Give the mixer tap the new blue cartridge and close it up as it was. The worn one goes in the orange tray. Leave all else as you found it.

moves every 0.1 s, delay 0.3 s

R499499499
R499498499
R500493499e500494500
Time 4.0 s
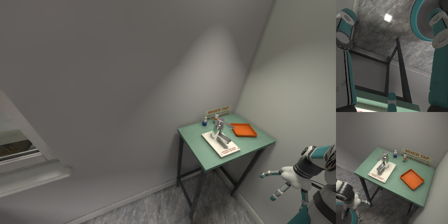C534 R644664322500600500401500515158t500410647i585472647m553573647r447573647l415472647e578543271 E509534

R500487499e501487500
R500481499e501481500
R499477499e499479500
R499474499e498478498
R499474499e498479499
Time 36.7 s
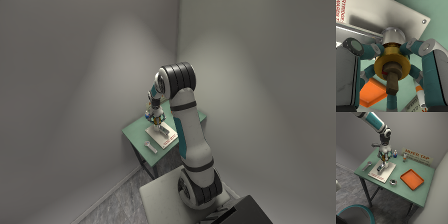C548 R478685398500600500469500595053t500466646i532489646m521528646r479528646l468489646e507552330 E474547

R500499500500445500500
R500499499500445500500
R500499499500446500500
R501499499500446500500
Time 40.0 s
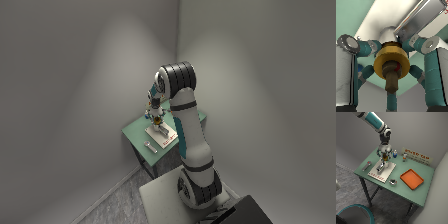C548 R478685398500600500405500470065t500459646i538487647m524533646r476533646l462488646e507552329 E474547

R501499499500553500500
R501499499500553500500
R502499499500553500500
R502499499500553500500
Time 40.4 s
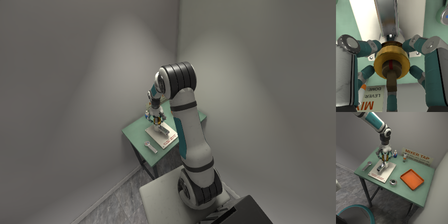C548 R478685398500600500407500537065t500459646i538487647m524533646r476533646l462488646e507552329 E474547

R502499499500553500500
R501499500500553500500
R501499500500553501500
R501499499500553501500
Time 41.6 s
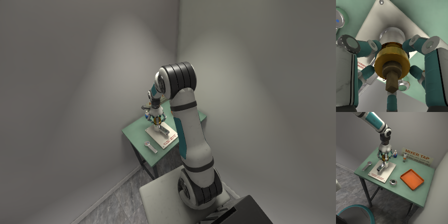C548 R478685398500600499593500538065t500459646i538487647m524533646r476533646l462488646e507552329 E474547

R502499499500553500500
R502499499500547499500
R501499499500539499500
R501499499501525500500
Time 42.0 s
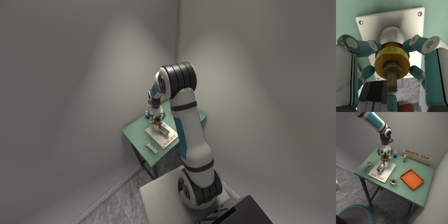C548 R478684398500600499592500461065t500459646i538487647m524533646r476533646l462488646e507552329 E474547

hold
R501499499500502500500
hold
hold
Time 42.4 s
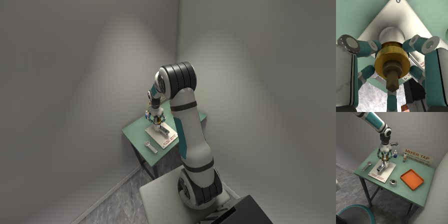C548 R478684398500600500555500417065t500459646i538487647m524533646r476533646l462488646e508552329 E474547

R501499499500499500500i499500500
Rt500504500i496501500m498497500r502497500l504501500
R502499499500498500500i495502500m498496500
R502499500500496500500t500504500r502497500l504501500
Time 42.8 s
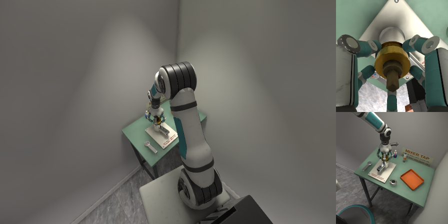C548 R478684398500600500555500416065t500459646i538487647m524533646r476533646l462488646e507552329 E474547

R501499500500485501500t500504500i495502500m498497500r502497500l504501500
R501499499500472501500t500504500i495502500m497497500r502497500l504501500
R501499499500460500500t500504500i499500500m500501500r503497500l504502500
R501499499500451500500t500502499i495501498m498497499r502498499l504502499
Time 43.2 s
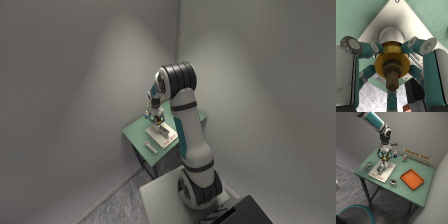C548 R478684398500600500557500418058t500463646i535489647m522530646r478531646l465489646e507552329 E474547

R501500499500447500500t500506498i490503496m495492497r506493497l509504497
R502500499500447500500t500510496i484504493m491486494r509488494l515505494
R502499499500447500500i484504493r509487494l515505493
R502499499500447500500
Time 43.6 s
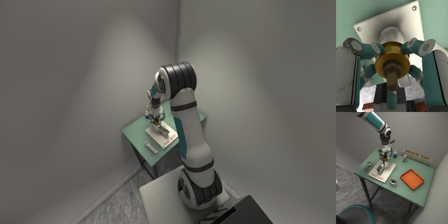C548 R478684398500600500595500470056t500465647i534490647m521530647r479530647l467489647e507552329 E474547

R502499500500447500500i485505494r508488495l514506494
R501499500500447501500
R501499500500447501500
R501498500500447500500
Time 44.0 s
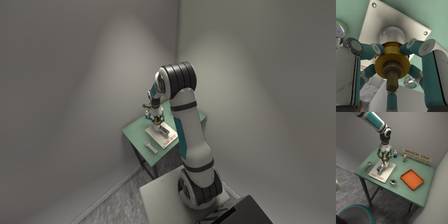C548 R478684398500600500593500538053t500466646i532490646m521528646r479528646l468489646e507552329 E474547

R501499500500446500500
R501499500500446500500
R501498500500447500500
R501499500500447500500
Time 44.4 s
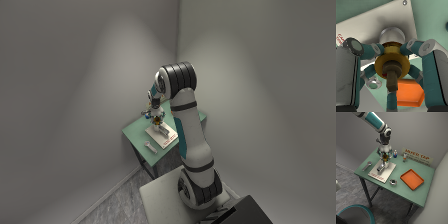C548 R478684398500600500539500592053t500466646i532490646m520528646r479528646l467489646e507552329 E474547

R501499500500447501500
R501498500500447501500
R501499500500447500500
R500499500500447500500
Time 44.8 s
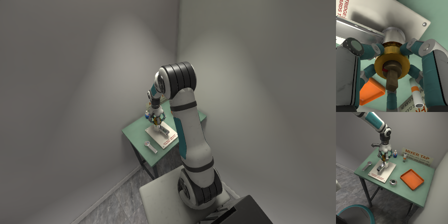C548 R478684398501600500452501588053t500466646i532490646m520528646r479528646l467489646e507552329 E474547

R500499500500447500500
R500499500500447501500
R500499499500446501500
R500499499500446500500
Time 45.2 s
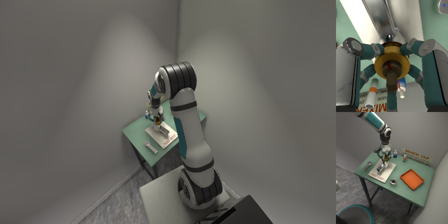C548 R478684398501600500407501538053t500466646i532490646m520528646r479528646l467489646e507552329 E474547

R500499499500447500500
R500499499500447500500
R501499499500447501500
R501499499500447501500
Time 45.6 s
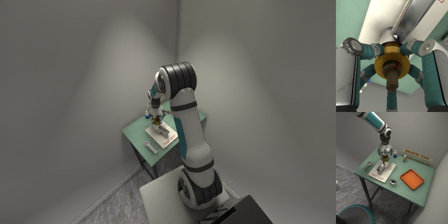C548 R478684398500600500413500451053t500466646i532490646m521528646r479528646l467489646e507552329 E474547

R500499499500447500500
R500499499500453500500
R501499499500461500500
R501499499500475500500
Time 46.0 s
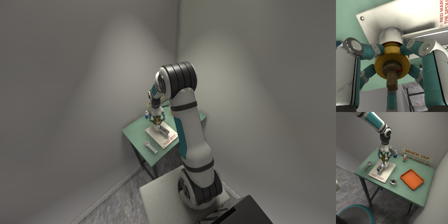C548 R478684398500600500473500404053t500466646i532490646m521528646r479528646l467489646e507552329 E474547

R501499499500489500500
hold
hold
R501499499500501500500t500507498i490503497m495492497r505492497l509505497
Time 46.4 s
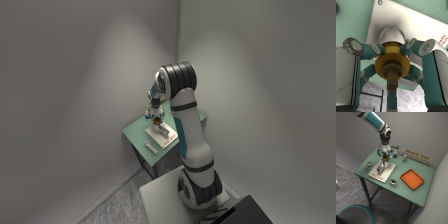C548 R478684398500600500520500402053t500466646i533490646m521528646r479528646l468489646e507552329 E474547

Rt500502499i498501499m499498499r501498499l502501499
R501499499500501500500t500499500i501500500m500501500r499500500l499500500
hold
R501499499500502500500t500499500m500501500r499500500l499500500
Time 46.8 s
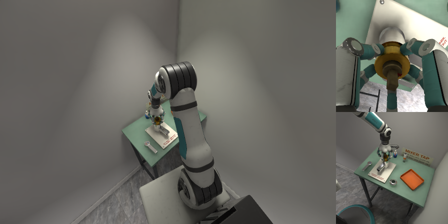C548 R478684398500600500521500402053t500466646i533490646m521528646r479528646l467489646e507552329 E474547

R501499499500504500500t500499500i501500500m500501500r499501500l499499500
R501499499500515500500t500496500i503499500m502503500r498503500l497499500
R501499499500528500500i504499500r498503500
R501499499500540500500i503499500r499502500
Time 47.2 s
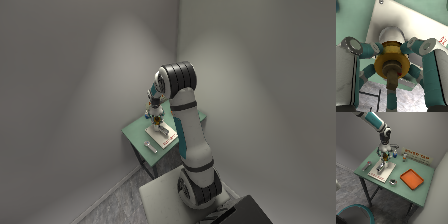C548 R478684398500600500520500402057t500464646i534489647m522530646r478530646l466488646e507552329 E474547

R501499499500548500500l498500500
R501499499500552500500t500499500
R502500500500553500500
R502500500500553500500
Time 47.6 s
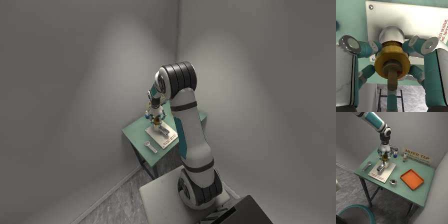C548 R478684398500600500473500404064t500460646i538488647m524532646r476532646l463487646e507552329 E474547

R501499499500553500500
R501499499500552500500
R501499499500552500500
R501499499500553500500
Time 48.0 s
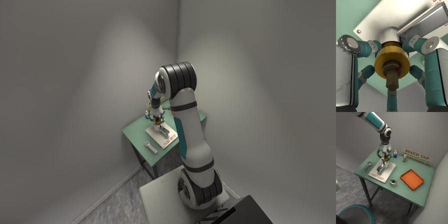C548 R478684398500600500413500451064t500460646i538488647m524533646r477533646l462488646e507552329 E474547

R501499499500553500500
R502499499500553500500
R502499500500552500500
R501499500500552500500
